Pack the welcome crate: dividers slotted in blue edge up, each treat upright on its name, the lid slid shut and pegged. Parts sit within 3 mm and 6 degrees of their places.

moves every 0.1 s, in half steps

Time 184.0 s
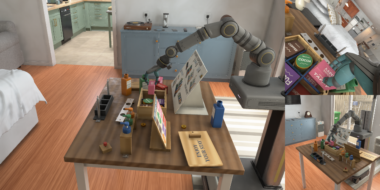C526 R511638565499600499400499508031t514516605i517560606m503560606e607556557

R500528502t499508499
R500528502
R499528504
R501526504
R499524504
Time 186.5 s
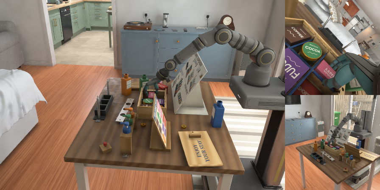C526 R511656566499600499400499509037t512513605i517563606m503563606e601566559

hold
hold
R500486502
R500468502
R500446500
R500436500
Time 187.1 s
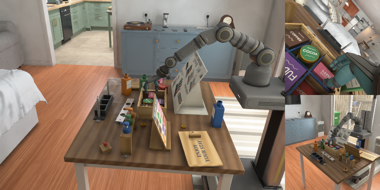C526 R511651565499600499400499508037t512514605i517564606m503563606e602563559

R500440500
R500450502
R500470502
hold
hold
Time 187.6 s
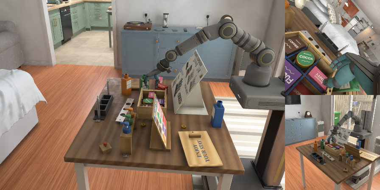C526 R511643566499600499400499509037t512514605i517564606m503563606e605558558

hold
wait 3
R500476502t501497500i500505500m500505500
R500448502t501491500i500510500m500511500
R500410502t501486499i500515499m500516499
R502386501t501483499i500517499m500517499
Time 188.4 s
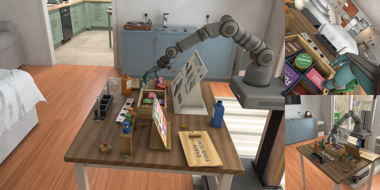C526 R511636565499600499400499508054t512506605i517573606m503573606e607555557

R503366503t500483498i500515498m500517499
R503358505500500502500i500510499
R509358519502500510500t500494499
R517366537504498518500
R531396571509496531500
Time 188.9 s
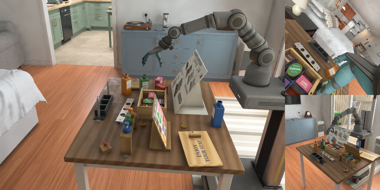C526 R512607568495600500400495508081t513490603i517589604m503590605e616545557

R545430600512494542500
R555466627517494543500
R560488640517494537500e577462580
R561498644516496523500
R556504639513496511500
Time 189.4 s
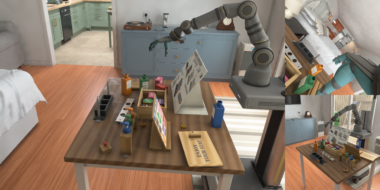C526 R522598591469595508405469502081t513490603i517589604m503590605e632535571

R547504618509496504500
R534504589506496499500
R521504553
hold
hold
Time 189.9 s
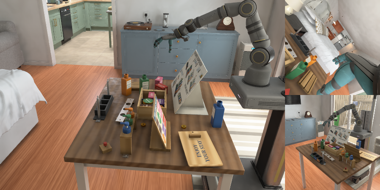C526 R529598608468594512405468499081t513490603i517589604m503590605e636535578

hold
R500504502
hold
B498498500
B492491500
B483480499
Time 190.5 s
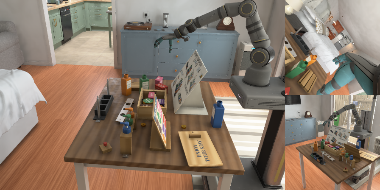C526 R529598609468594512405468499081t513490603i517589604m503590605e637536579

B473468498
B465459498
B461454498
B459452498
B461453497
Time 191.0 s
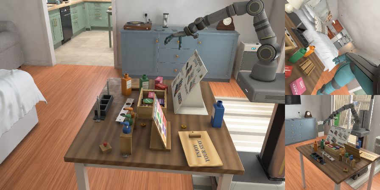C526 R549598630468594512405468500081t513490603i517589604m503590605e656536599

B464458498
B471466498
B479476499
B490488499
B497494503
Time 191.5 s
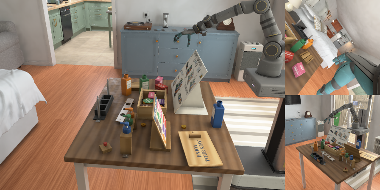C526 R564598646468594512405468500081t513490603i517589604m503590605e670536613

B500493510
B500485519
B499476528
B499468536
B499461545
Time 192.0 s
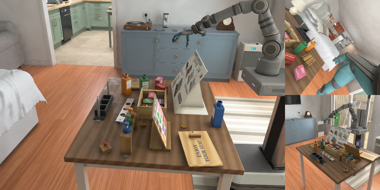C526 R561598643468594510405468493081t513490603i517589604m503590605e670536619

B500455553
B500449560
B500444567
B500439573
B501434578
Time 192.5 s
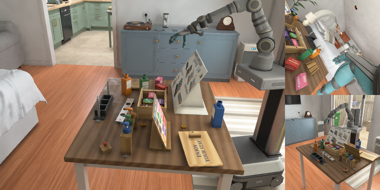C526 R555598635466594503409468473081t513490603i517589604m503590605e666536636

B501431581
B501428584
B501427586
B502426588
B502426588
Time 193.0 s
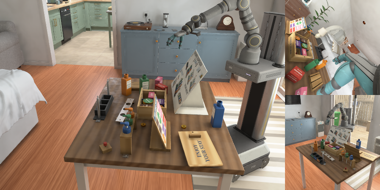C526 R549598624467594492421468447081t513490603i517589604m503590605e655536658

B502427587
B501429584
B501431581
B500434578
B501438573
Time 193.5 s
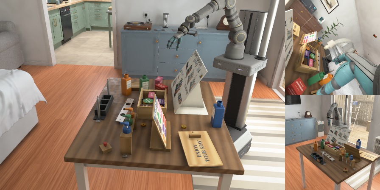C526 R546598612471594483440468426081t513490603i517589604m503590605e638536675

B500443567
B500449561
B499455554
B500462546
B500468537
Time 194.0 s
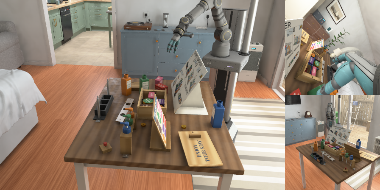C526 R544600602476594478457469415081t513490603i517589604m503590605e624535684

B499476528
B499484519
B500492511
hold
hold
